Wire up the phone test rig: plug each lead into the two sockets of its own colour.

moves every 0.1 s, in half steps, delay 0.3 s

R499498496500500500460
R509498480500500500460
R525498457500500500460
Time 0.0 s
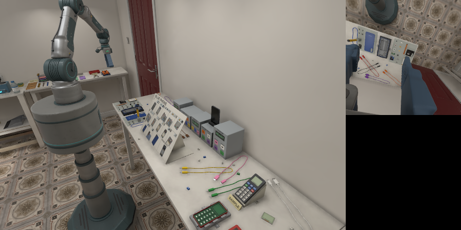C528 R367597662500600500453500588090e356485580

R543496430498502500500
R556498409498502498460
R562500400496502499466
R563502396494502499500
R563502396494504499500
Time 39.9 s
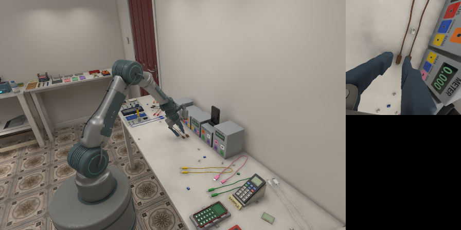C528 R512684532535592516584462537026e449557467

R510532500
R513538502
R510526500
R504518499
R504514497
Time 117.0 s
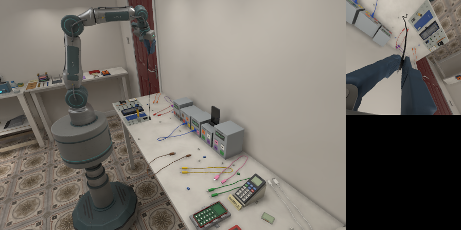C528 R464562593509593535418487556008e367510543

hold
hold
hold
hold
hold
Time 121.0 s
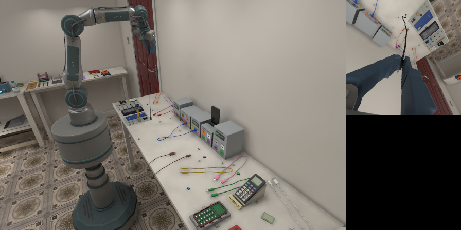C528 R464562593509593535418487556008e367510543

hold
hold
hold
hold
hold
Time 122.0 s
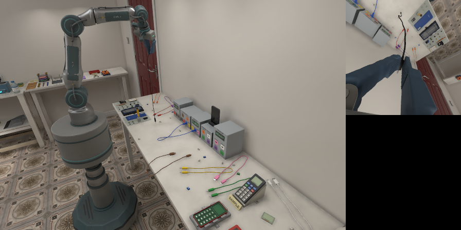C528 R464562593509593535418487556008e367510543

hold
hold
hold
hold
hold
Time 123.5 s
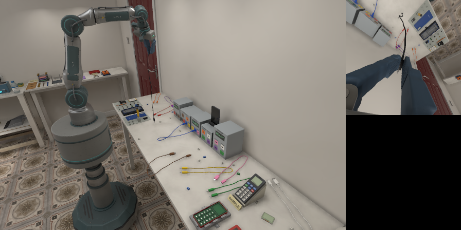C528 R464562593509593535418487556008e367510543

R452530480498506502500
R442554467497510505500
R449574460493512507500
R465592449494514511500
R476596441492516512500
R484594430492518514500
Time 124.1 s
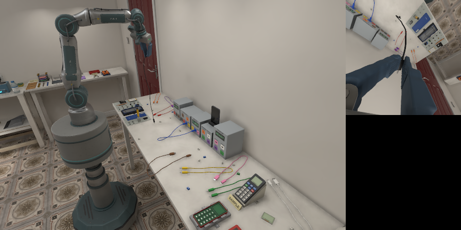C528 R457567589509594533421486560008e360509541

R487588425492518514500
R491588422494518513500
R493590426492518514500
R501594433492518514500
R513598443494518513500
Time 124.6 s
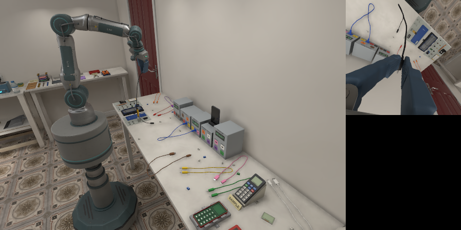C528 R451591574503596527432482571008e357509539

R523602454494518513500
R528604463494518511500
R531604466496516511500
R531604470497514509500
R537602481497510507500
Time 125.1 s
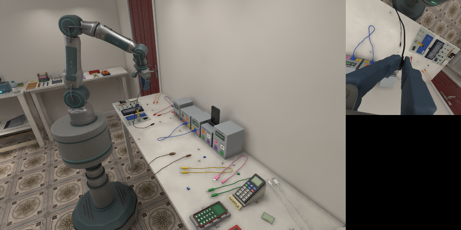C528 R452613560496597524445478580008e371511539

R545600500497508505500
R552596520498504502500
R556594531
R557590539
R558590541
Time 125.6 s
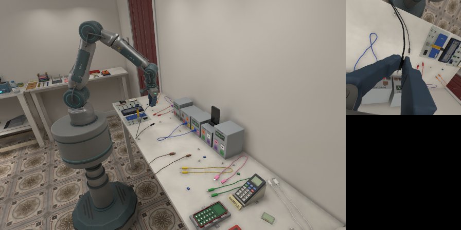C528 R461640553490597522456476587008e395520538

R560586545
R563582546
R569574549
R570566551
R567554547
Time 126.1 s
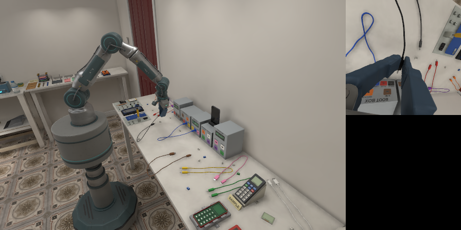C528 R477667562488597521458476587008e418536543

R558544543
R546532535
R535522527
R519510515
R507502507
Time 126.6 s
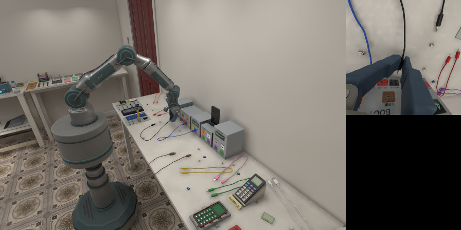C528 R494683573489597521458476587008e433555550

hold
R498496500
hold
hold
R511496506
R522496512
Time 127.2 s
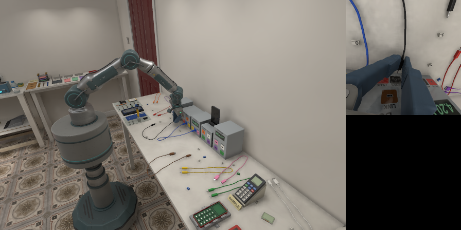C528 R499687576489597522458476587008e436560552

R525498514
R516498511
R516498511
R518500513
R518502511
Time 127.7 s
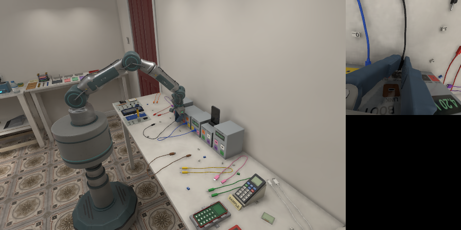C528 R503687578490597522457476587008e437563553

hold
hold
hold
hold
R502500502496504503507
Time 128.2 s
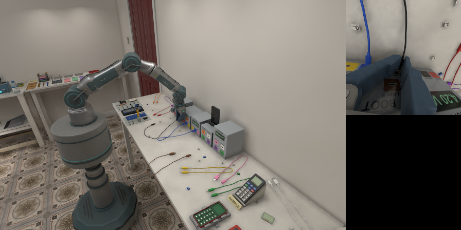C528 R505686579491597523456475586008e438565553

R498498498
R491498497
R483498495496502501500
R470500489496504489500
R460502480495506472500
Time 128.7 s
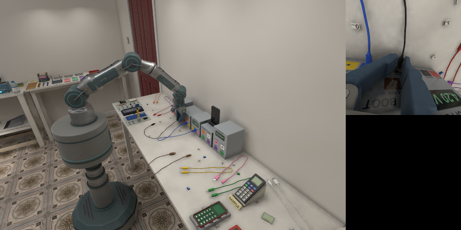C528 R506686579491597523457475587015e438564553

R469508483496506462500
R488516490496506462500
R499514496496504476500
hold
R500496500500500498500
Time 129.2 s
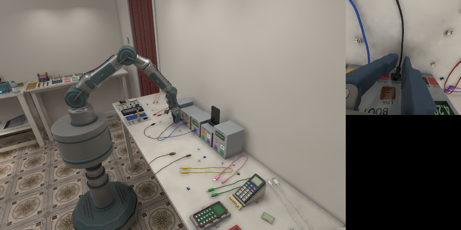C528 R500688576510597521457485589015e432554552

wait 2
R496498501
R496498501500500500493
hold
R503496504
R511496506
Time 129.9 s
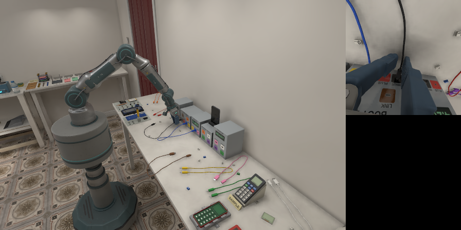C528 R500690576518596520457490590015e430552553

R518496511
R524492512
R529488513
R531486515
R535484516
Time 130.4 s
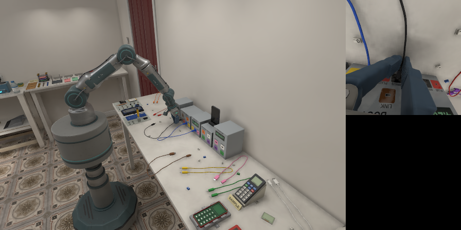C528 R501690577517597520457489590006e431554553

hold
hold
hold
hold
R515490508503500491520
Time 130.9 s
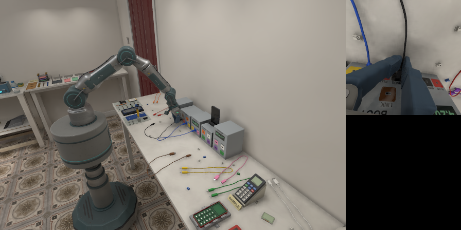C528 R502689577514597519457489590006e432556554

R500494500
R494492499
R487486498
R478468492
R469452483
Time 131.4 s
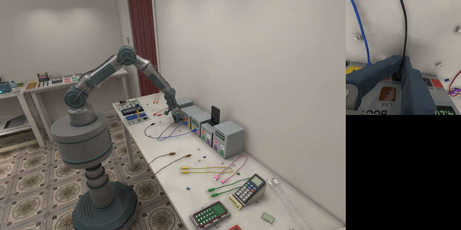C528 R502689577515597519456489589008e432554554

R461444476502500500500
R457446473503500504500
R442456457506500511500
R429468439509498517500
R417482427512498522500
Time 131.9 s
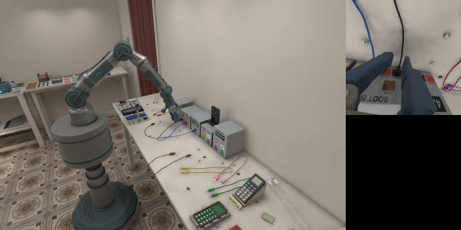C528 R497682574517596520456489589026e426546551

R412492422514496524500
R412496422515496526500
R411498420515494526500
R412498422514494524500
R412502426514494522500
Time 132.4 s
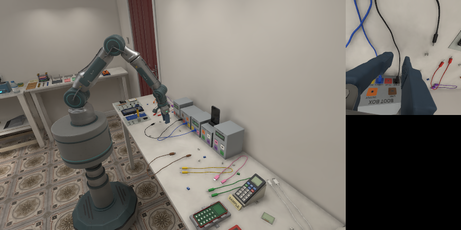C528 R480675559504596528458476587026e419537540

R423510438511496518500
R435524452507496517500
R456536477504496511500
R473540496
R489526504500498502500
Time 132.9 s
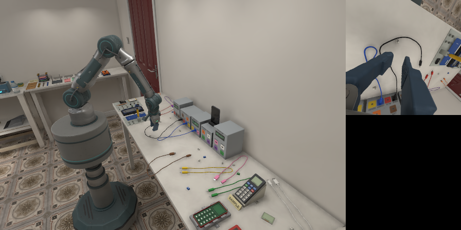C528 R461675542487591539460459582026e418537525

hold
hold
R496498501
hold
R498500502500490500484
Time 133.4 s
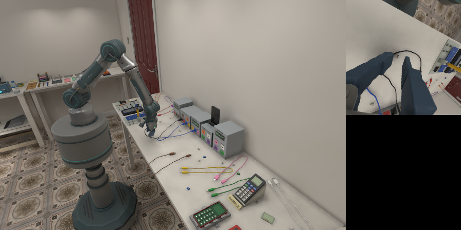C528 R453683538480589542461454579026e422542521

R501504504500470500500
R501510508500452500500
R504512510500444500500
R503510508500444500500
R503510506500446500500
R499512506500458500500
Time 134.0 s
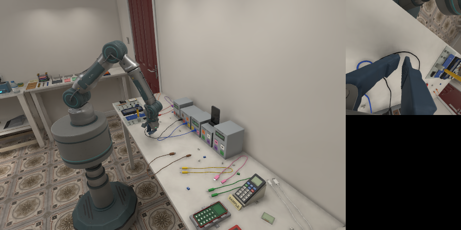C528 R453684539473588538448453571010e424544524

R495518507500478500500
R491520508
R491522506
R493518505
R493516505
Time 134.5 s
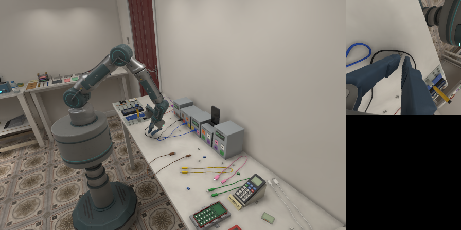C528 R454687540460588525425453546010e430550530

R495514505
R496510503
R494512503500500500500
hold
hold
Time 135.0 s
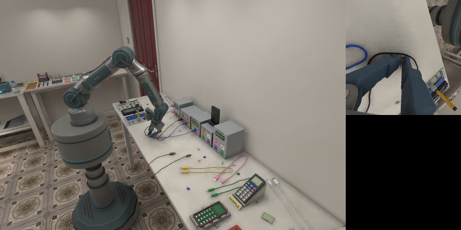C528 R453692541460588524425453546008e432552530

R493510505500500502503
R493510505500500502497
hold
hold
hold
